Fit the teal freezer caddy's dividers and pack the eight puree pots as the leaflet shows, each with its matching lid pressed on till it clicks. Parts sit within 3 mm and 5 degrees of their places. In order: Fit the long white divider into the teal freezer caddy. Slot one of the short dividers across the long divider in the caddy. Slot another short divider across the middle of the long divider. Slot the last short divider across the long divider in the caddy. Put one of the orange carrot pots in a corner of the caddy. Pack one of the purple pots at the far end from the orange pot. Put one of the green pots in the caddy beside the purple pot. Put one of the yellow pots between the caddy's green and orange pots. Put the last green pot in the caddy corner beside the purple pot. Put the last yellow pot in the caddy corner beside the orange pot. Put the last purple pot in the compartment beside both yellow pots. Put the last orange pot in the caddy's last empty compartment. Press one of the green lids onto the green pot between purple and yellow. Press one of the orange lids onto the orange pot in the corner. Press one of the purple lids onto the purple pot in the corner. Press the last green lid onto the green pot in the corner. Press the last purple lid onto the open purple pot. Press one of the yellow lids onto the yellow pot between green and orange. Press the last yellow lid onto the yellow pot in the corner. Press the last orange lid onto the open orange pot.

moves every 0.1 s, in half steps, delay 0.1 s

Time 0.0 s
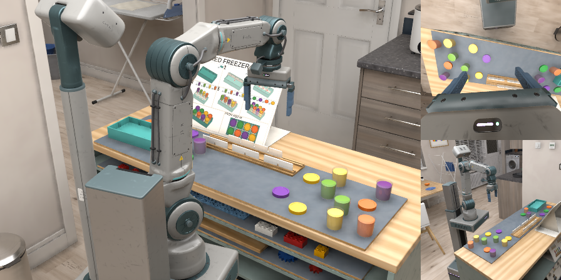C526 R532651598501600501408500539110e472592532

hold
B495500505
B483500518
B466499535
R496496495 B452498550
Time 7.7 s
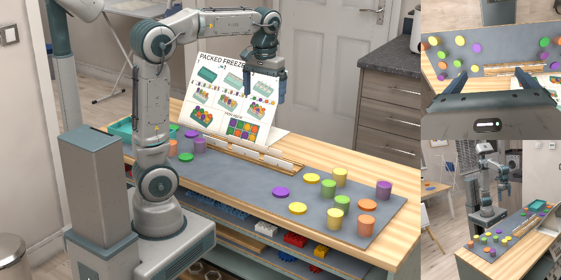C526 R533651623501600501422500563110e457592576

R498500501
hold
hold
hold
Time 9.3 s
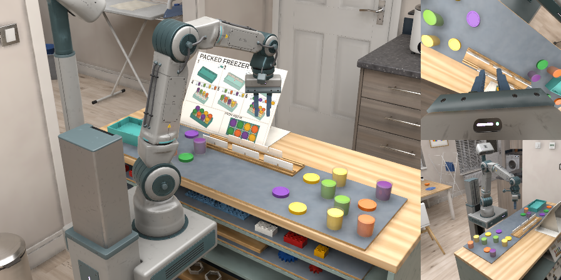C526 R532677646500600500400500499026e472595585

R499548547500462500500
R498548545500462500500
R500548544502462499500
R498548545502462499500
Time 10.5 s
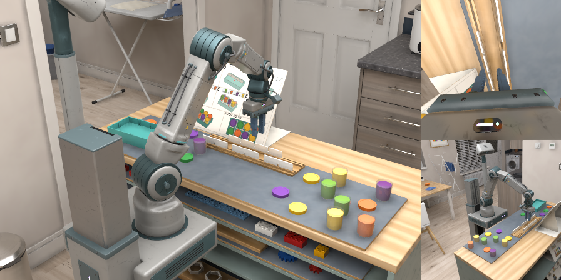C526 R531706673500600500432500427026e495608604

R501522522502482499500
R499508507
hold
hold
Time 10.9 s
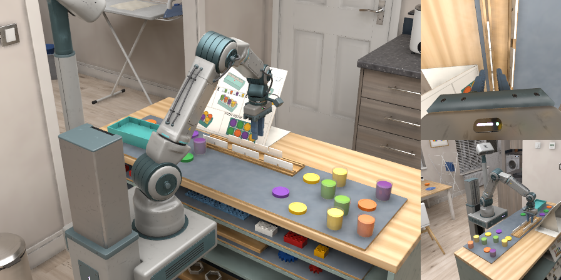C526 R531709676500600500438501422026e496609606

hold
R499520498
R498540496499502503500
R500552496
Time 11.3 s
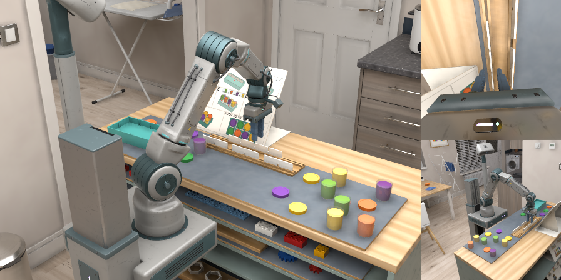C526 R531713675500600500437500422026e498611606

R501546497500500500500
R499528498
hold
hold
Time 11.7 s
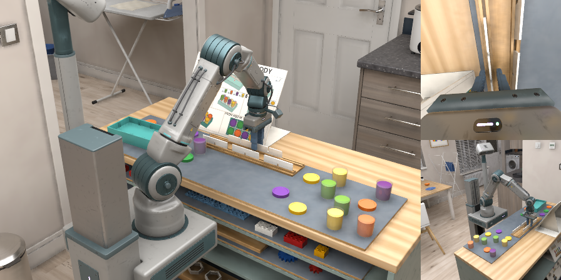C526 R531720675500600500437500422026e500612608

R500500500500500500474
R500500500
hold
hold
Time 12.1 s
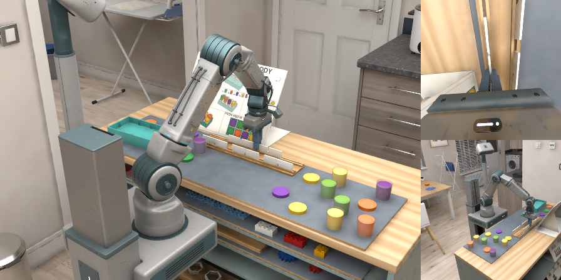C526 R531720675500600500437500422003e500612608

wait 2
R500480500
R495460502
R465450511
R433454521500498500500
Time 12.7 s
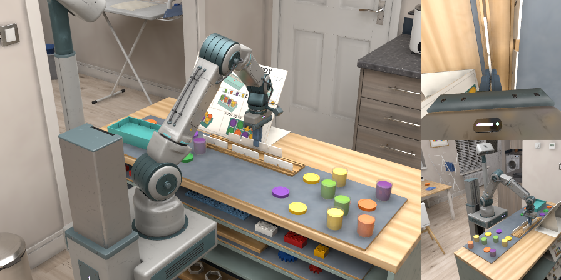C526 R530714675500600500437500422003e497610607

R404466530
R395476534501498502500
R390482534501498502500
R389482536
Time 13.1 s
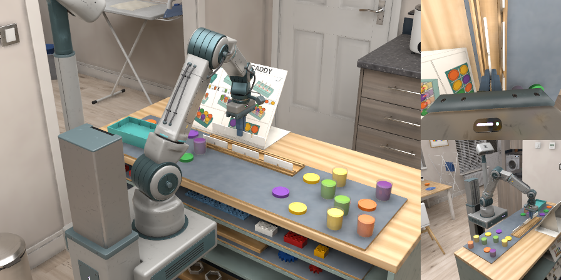C526 R511708682499600500438500421003e487606608

R388482534500498500500
R388484534501496502500
R391484535
R391486535
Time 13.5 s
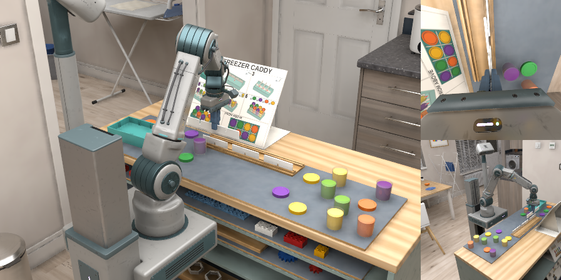C526 R488705689499600501440500420003e480605611

R389490536500498500500
R389494536
R389496536503496501500
R389500536
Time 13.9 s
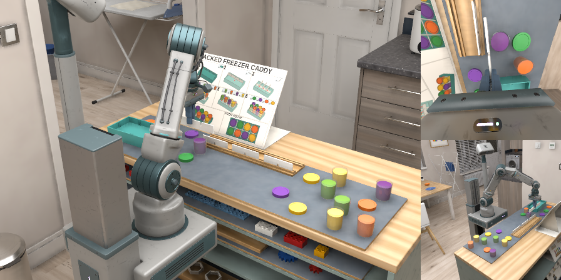C526 R465703696499600501440500420003e473606618

R389502536
R389506536501498502500
R390508534
R395510534501498502500
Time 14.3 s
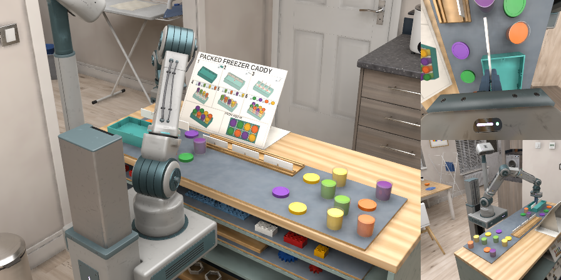C526 R443703704498600501442500419003e466610626

R412514528
R435518520500498500500
R467512510
R489504505
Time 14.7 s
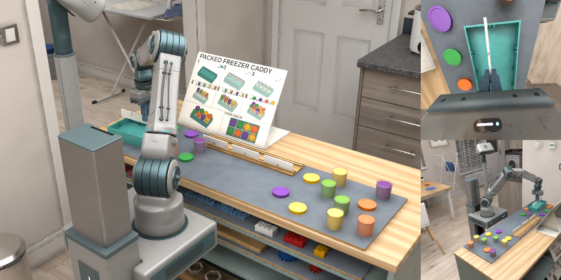C526 R426706709497600501443499418003e460615633

R500500500
hold
hold
hold
hold
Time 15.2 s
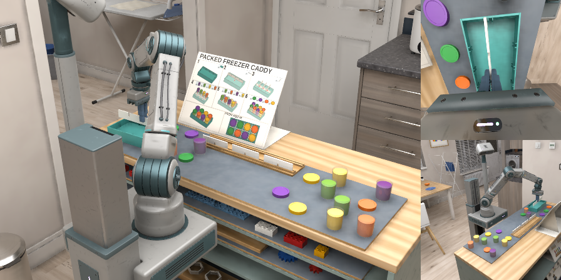C526 R426707709497600501443500418003e460615633

R500504491
R497506484
R498508486502500499500
R499510494
R500512500
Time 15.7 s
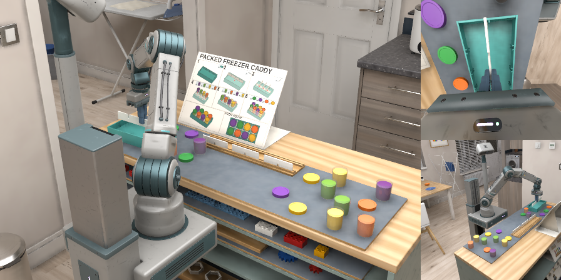C526 R425708707498600502443500418003e460614632

R500512500
R502508499e509504505
R503506497
R504508498
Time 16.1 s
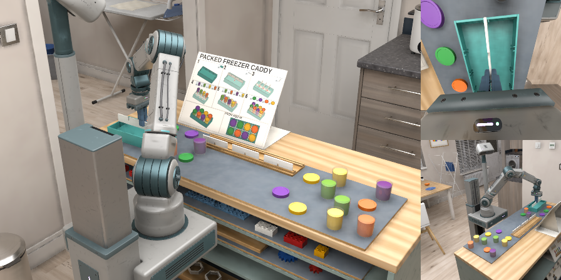C526 R425710707498600502443500418003e461614633

R502514499497500499500
R500520500497500497500
R500522500498500495500
R500520500498500496500
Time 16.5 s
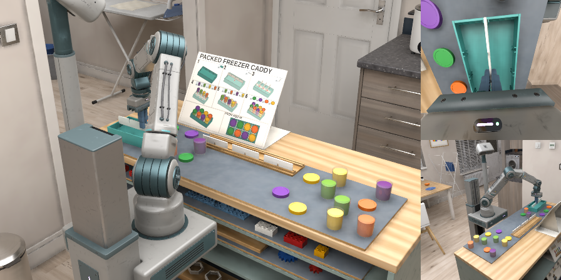C526 R425713707499600501443500418003e460616635

R500518500
R500512500
hold
hold
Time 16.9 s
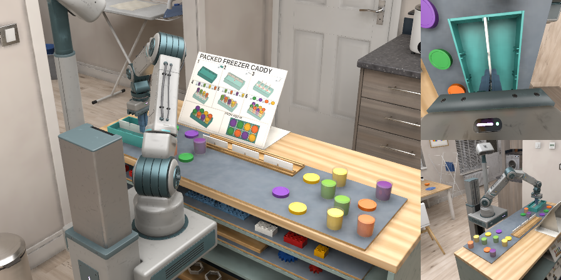C526 R425716707500600500443500418003e460617636

R500502500500500500519
hold
hold
hold
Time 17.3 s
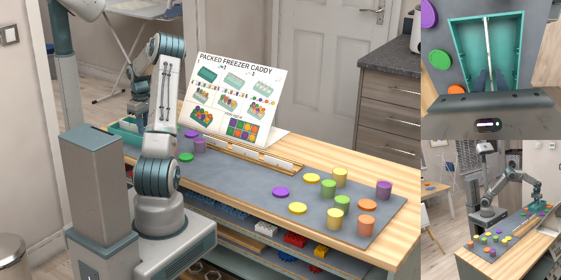C526 R425716707500600500443500418022e460617636

hold
hold
R500474500
R505450498500500500504
R533444490
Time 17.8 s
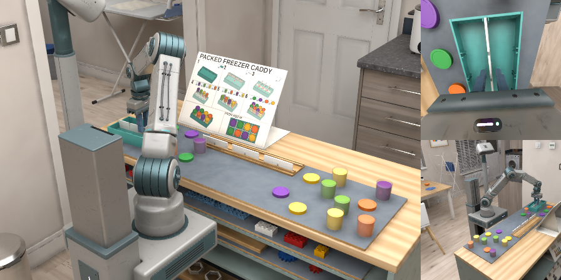C526 R426712707500600501443500418026e460615634

R564460482500502500500
R589480478498504501500
R598494474
R602502472500502500500
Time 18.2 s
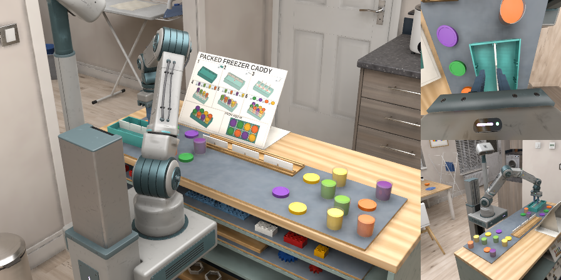C526 R441706703500600500441500419026e466610626

R602502472500502500500
R602500472500504500500
R602502474
R602502474
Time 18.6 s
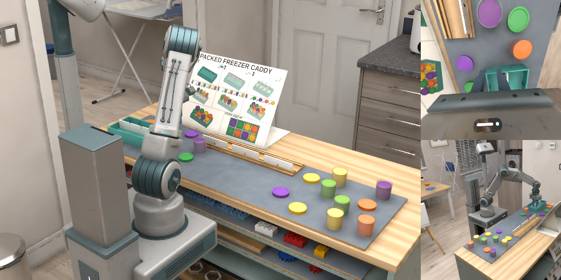C526 R462707697500600501440500420026e473607619

R602502472499502498500
R600504473499504498500
R596504475500504500500
R579508480
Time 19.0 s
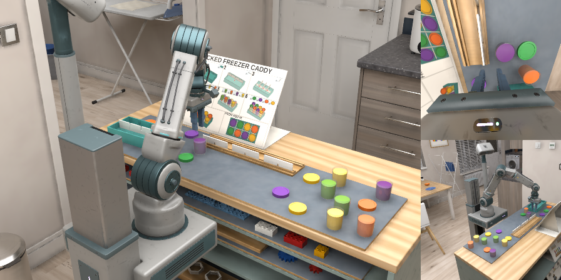C526 R483708692500600501438500421026e480606614

R559512485
R529510491
R512504497
hold
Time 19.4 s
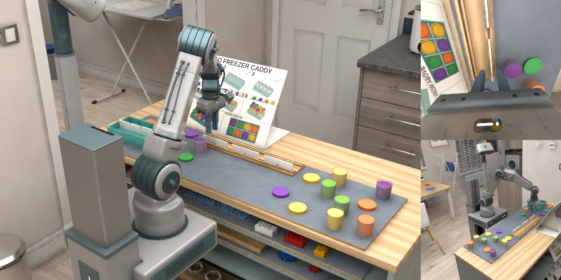C526 R491709690500600501438500421026e483606613

hold
hold
R497520499500502500488
R497542497
R497554499
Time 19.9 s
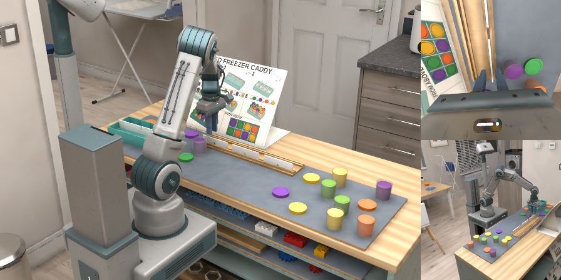C526 R490713689500600500437500422014e483607615

R500546500
R500528500
hold
R500500500500500500500
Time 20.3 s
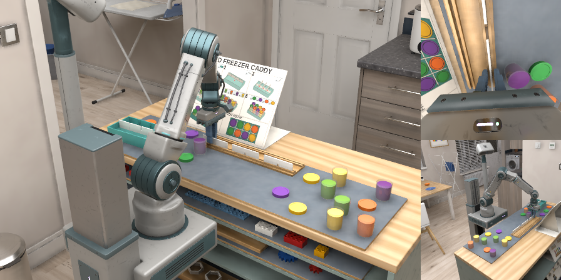C526 R490720689500600500437500422014e485610617

R500498500500500500486
hold
hold
hold
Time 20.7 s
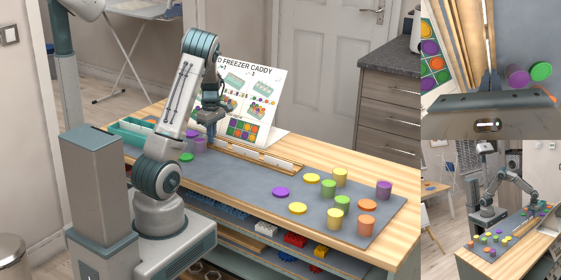C526 R490719689500600500437500422003e485610617

hold
hold
R500480500
R498460501500502500500
R486442504500516500500
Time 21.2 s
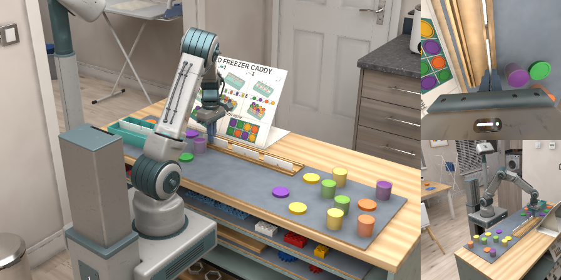C526 R490716690500600501437500422003e484608616

R470440511500530500500
R450448520500538500500
R436460524500540500500
R429478527500540500500
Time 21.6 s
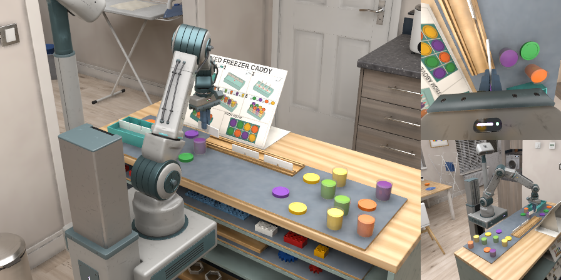C526 R481705693500600501420500440003e477605615

R426488531500540500500
R425496529500538500500
R425498529500538500500
R425500529500538500500
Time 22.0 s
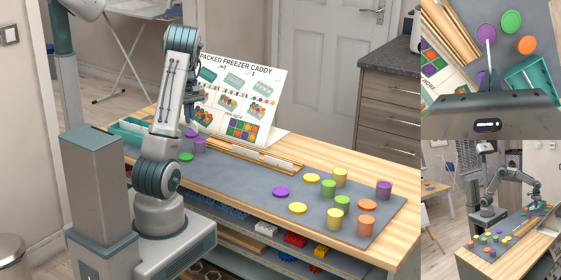C526 R466704699500600500407500464003e470606619

R426500531500540500500
R426500531500540500500
R425500529500540500500
R423500530502538499500
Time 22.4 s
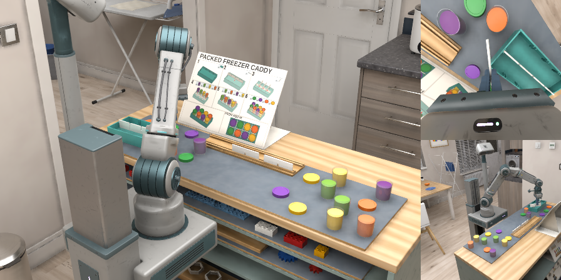C526 R451704705500600500400500491003e464609626

R423500530502538499500
R425500529500538500500
R426500531500540500500
R426500531500540500500
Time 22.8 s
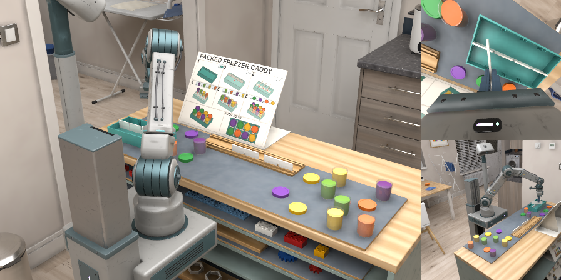C526 R435704711500600500402500519003e456613632

R423498530502540499500
R425500529502538499500
R427502528502538499500
R435508527501536502500
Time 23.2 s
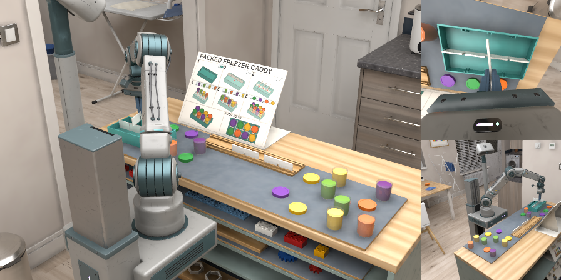C526 R420704718500600500411500545003e446618638

R446514522501530502500
R470512511500518500500
hold
hold
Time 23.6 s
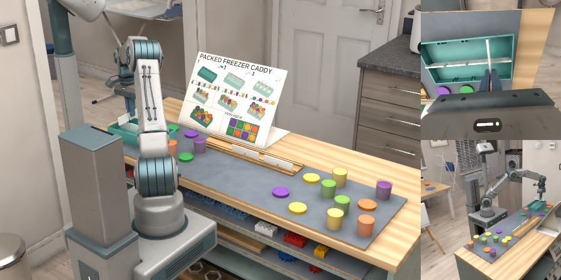C526 R413706720500600500418500558003e442622641

hold
R500500500
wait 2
R502506499
R502514499
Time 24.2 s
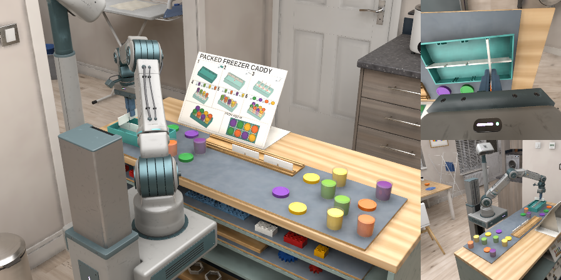C526 R413706720500600500418500557003e442622641

R502518499
R500520500
R500526500
R500532500
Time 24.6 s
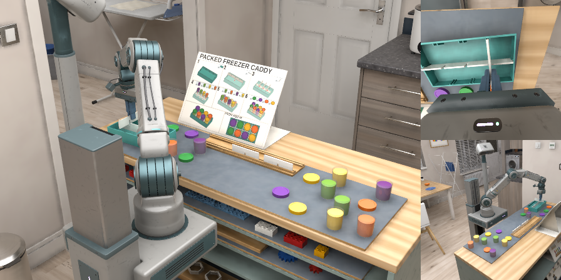C526 R413711720500600500418500557003e442623642

R500534500
R500532500
R500520500
R500508500
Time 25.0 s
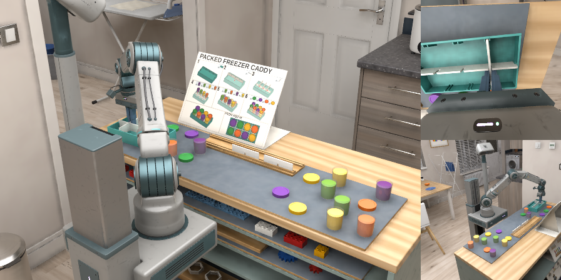C526 R413716720500600500418500557003e441625643

hold
hold
R500504500502500499519
hold
hold
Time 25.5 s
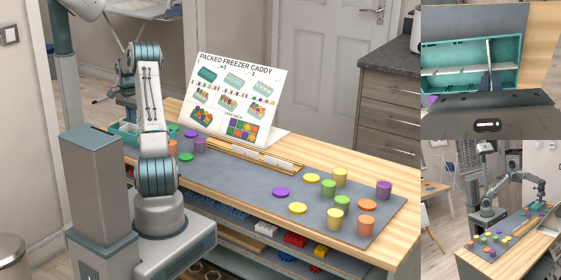C526 R413717720500600500418500557022e441625643

R500500500500500500500
hold
hold
R500472500
R505448498500498500504
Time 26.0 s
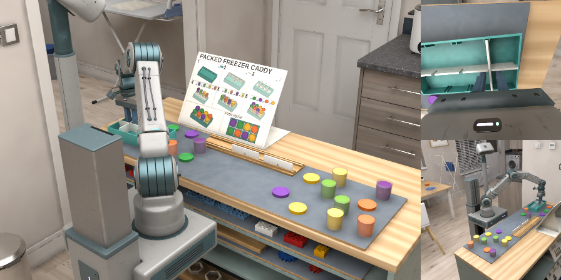C526 R413716720500600500418500557022e441624643

R534444483500484500500
R566462466500470500500
R590480456500462500500
R594494451498460501500
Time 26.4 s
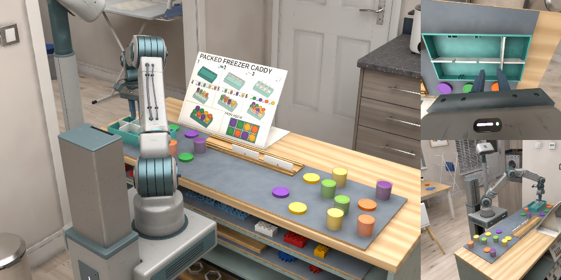C526 R424707715500600501409500542026e448616636

R597502452498460501500e562466462
R599504452498460501500e561470460
R601502451498460501500
R598502450500460500500
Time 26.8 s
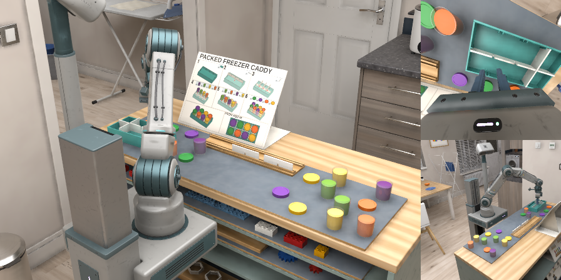C526 R444707705499600500401499515026e460610627

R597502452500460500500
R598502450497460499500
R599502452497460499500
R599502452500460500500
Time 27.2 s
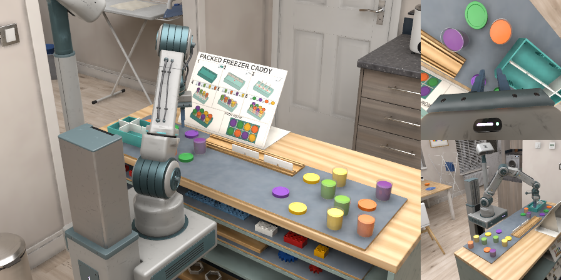C526 R464708695500600500401500486026e469605618

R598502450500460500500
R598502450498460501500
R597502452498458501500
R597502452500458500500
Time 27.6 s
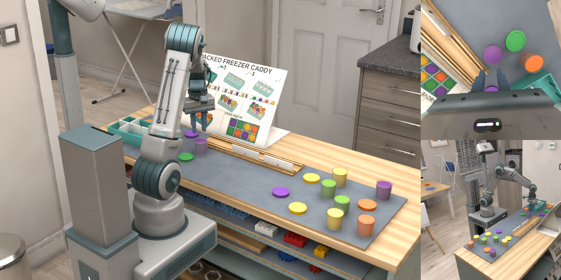C526 R484708685500600500409500459026e476603610

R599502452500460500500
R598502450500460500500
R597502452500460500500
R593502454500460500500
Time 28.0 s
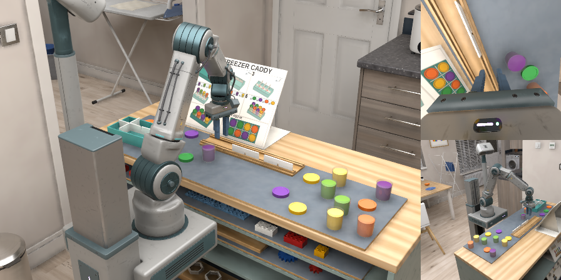C526 R504709675500600501424500435026e482602603

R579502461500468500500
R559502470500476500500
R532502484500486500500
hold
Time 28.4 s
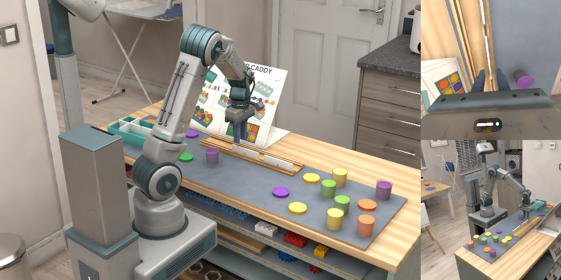C526 R517709668500600501437500422026e487603600

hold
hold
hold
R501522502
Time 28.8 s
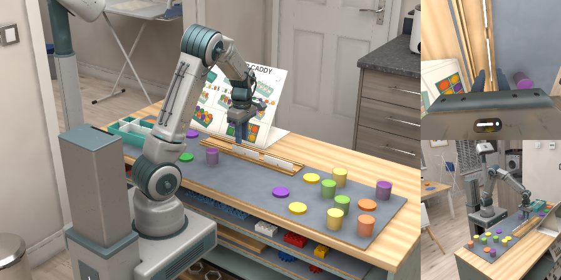C526 R517709668500600501438500422026e487603600

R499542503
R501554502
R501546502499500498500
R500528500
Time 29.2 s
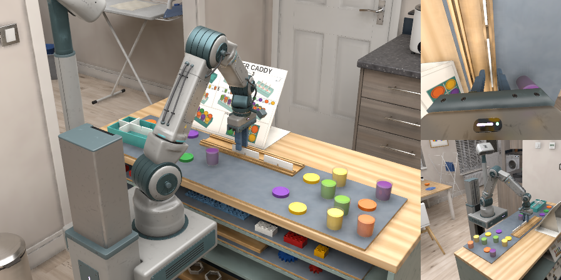C526 R517718669500600500437500422026e491606604

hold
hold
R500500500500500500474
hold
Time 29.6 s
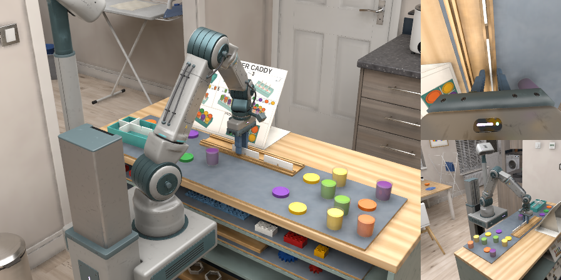C526 R517720669500600500437500422014e491606605

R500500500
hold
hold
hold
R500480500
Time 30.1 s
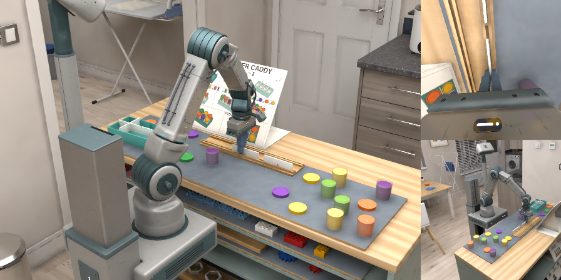C526 R517720669500600500437500422003e491606605

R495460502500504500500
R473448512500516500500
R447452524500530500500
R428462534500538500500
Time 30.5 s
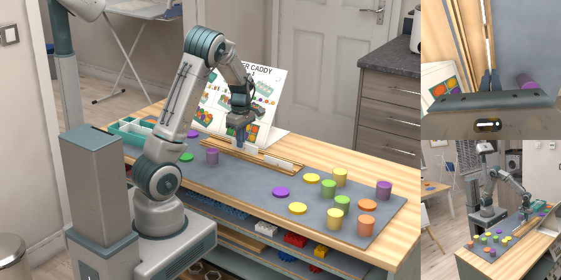C526 R513712670500600500432500427003e485603603

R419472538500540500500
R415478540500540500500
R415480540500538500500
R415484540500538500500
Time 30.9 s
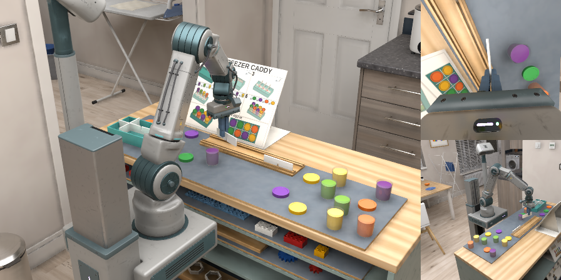C526 R497706678500600500414500449003e477601606

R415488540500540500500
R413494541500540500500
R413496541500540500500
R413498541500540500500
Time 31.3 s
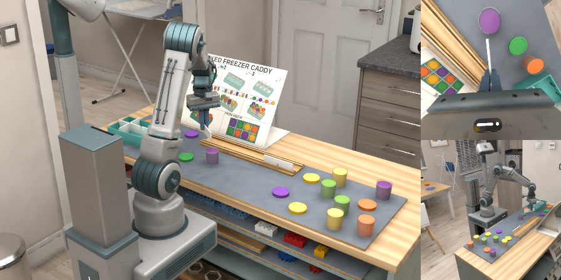C526 R479704687500600500403500474003e471602611

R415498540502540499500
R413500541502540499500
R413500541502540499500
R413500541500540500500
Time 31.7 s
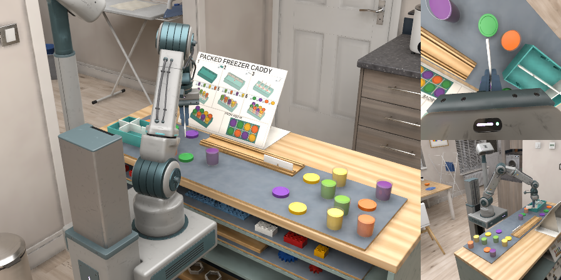C526 R461704695500600500400500502003e465605618

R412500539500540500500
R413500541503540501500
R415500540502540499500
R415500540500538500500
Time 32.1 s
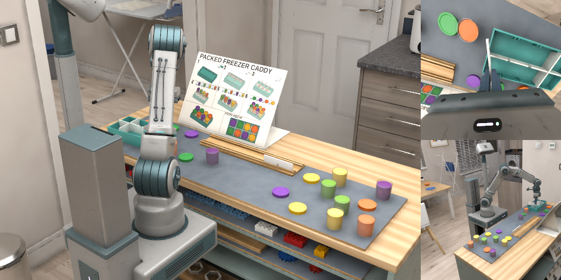C526 R444704703500600500405500530003e458609626

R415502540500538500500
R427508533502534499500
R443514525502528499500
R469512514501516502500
